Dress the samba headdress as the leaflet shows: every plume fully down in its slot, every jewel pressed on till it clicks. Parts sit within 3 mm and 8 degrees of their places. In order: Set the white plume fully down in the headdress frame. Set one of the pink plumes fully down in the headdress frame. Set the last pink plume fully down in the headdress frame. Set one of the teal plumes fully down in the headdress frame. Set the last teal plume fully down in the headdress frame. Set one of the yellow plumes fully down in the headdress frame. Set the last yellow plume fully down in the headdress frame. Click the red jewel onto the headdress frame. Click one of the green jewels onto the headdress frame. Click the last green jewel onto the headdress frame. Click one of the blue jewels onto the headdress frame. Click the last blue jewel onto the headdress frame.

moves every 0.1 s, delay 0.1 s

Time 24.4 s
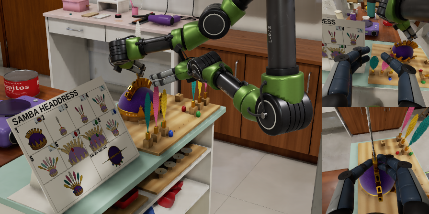C523 R475654713548559565581498442008t500487645i512512646m488512647e542590650 L495634636421541546551500586024t500521646i512480647m488480647e568613517

R501506500
R502506500
R501506500
R501505500
R501503500
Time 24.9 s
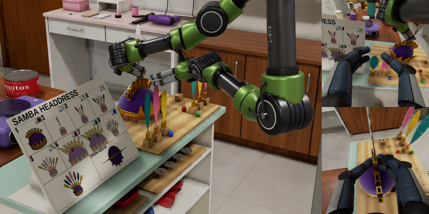C523 R475656713548559565581498441008t500487645i512512646m488512647e540588651 L495634636421541546551500586024t500521646i512480647m488480647e568613517

R502502499
R502501499
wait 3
R501499500t500503499i500498499m500497499 L501500500
R501498499t500501500i500499500m500499500
R501497499t500499500i500501500m500501500
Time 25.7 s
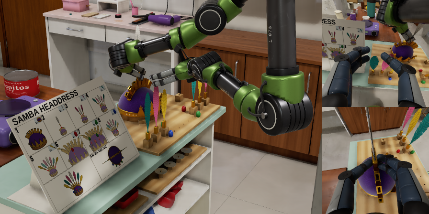C523 R475657713548559565581498442009t500487645i512512646m488512647e539587651 L495634636421541546551500586024t500521646i512480647m488480647e568613517

R500496498t500498500i500502500m500502500
R498490494t500497500i500504500m500504500
R495485490500501501500t500496500i500504500m500504500
R494482487497506504500i500504500m500504500
R494483486494512509500 L502499501
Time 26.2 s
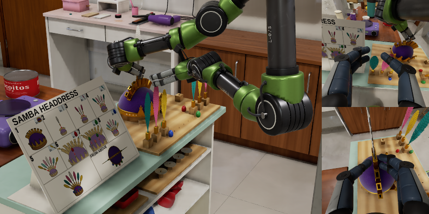C523 R473655711548559565581499441017t500482645i512516647m488517647e539588650 L495634636421541546551500586024t500521646i512480647m488480647e568613517

R495485484490519514500t500499500i500502500 L505499509
R496488482488524518500t500499500 L508500518
R499489477485529520500 L512500526500501500500
R502491473484533521500 L514500530
R507493469483536521500 L514500529
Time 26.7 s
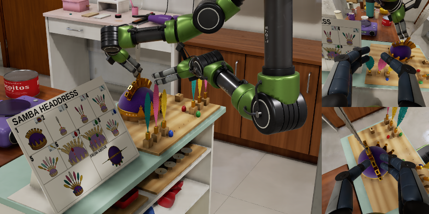C523 R471650703549577540560504420021t500481645i512518647m488518647e537585650 L498634642421541546551500586024t500521646i512480647m488480647e566613520

R511496468483537521500 L513500524
R515497469483538520500 L509500515
R518499471483538519500
R521500477482539518500 L503499503
R524501482481539517500
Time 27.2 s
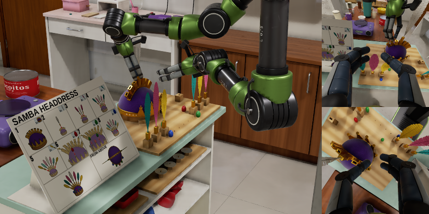C523 R476649690533594498513493401021t500480645i512519647m488518647e542590652 L501634649421541547551500586024t500521646i512480647m488480647e563614526

R526501489481539516500
R527501494481539516500
R529501499480539515500
R530501503480539515500
R531500506479539514500
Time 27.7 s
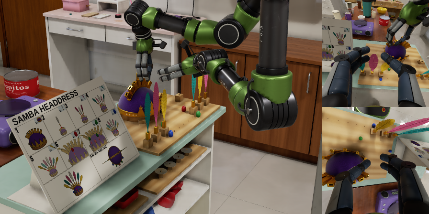C523 R485650686499593464466466413021t500480645i512519647m488519647e557600657 L501634650422541547551500586024t500521646i512480647m488480647e563614526

R531500509479538514500
R531499512479538514500
R532498513479538513500
R532497515478539512500
R533496516478539511500
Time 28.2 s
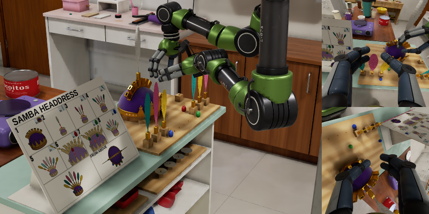C523 R496650690458576451438436454021t500480645i512519647m488518647e575608658 L501634650422541547551500586024t500521646i512480647m488480647e563614526

R533494517477539511500
R533493517477538510500
R534491518476538510500
R534490519476538509500
R535488521475538508500
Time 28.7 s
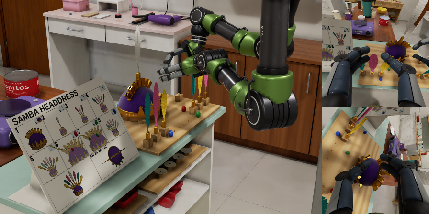C523 R508647697424553462439421511021t500480645i512519647m488518647e591613653 L501634650422541547551500586024t500521646i512480647m488480647e563614526

R536487522475538507500
R536486523474537506500
R537486524473537506500
R538486525472536506500
R539486527472536506500
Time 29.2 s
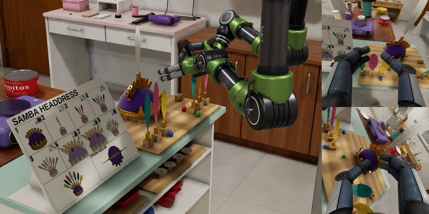C523 R522642708407537492467431564021t500480645i512519647m488518647e601615645 L501634650422541547551500586024t500521646i512480647m488480647e563614526

R539487529471535506500
R540487530471535505500
R540488531471535505500
R540489532471535505500
R538490531471533505500
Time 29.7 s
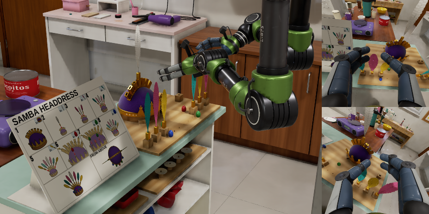C523 R538637721409533524511462592021t500480645i512519647m488518647e604615639 L501634650422541547551500586024t500521646i512480647m488480647e563614526

R536492530473531505500
R532493525476527505500
R527494521480522505500
R518496513487515503500
hold
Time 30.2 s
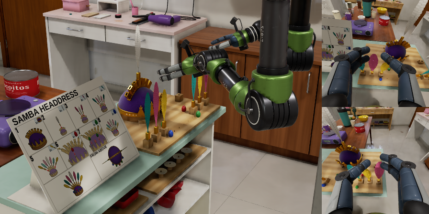C523 R551634732420540545548496588021t500480645i512519647m488518647e605615636 L501634650422541547551500586024t500521646i512480647m488480647e563614526

hold
hold
hold
hold
R501500499 L501501499
R501504499e500505501 L501504499e500505500
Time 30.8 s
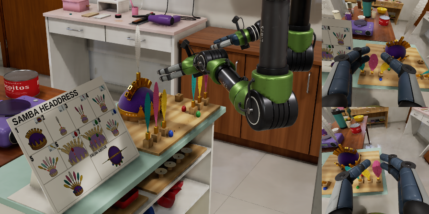C523 R552634733422541547552500586021t500480645i512519647m488518647e605615636 L501634650422541547551500586024t500521646i512480647m488480647e563614526

R500510499e500511501 L500510499e500511500
R500517499e500519501 L500517498e500519500
R500523499e500524500 L500524499e500524500
R501530499e500527500 L501530499e500527500
R501532499e500528500 L501533499e500528500
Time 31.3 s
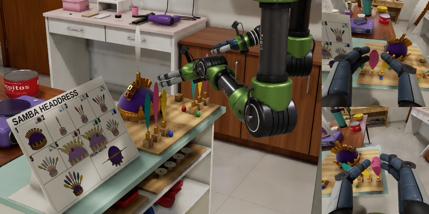C523 R552640733422541547552500586021t500480645i512519647m488518647e605620636 L501640650422541547551500586024t500521646i512480647m488480647e563619526

R501531499e500528500 L501531499e500528500
R500529499e500528500 L501529499e500528500
R500527499e500528500 L500528499e500528500
R500528499e500528500 L500528499e500528500
R501526499e500528500 L500527499e500528500
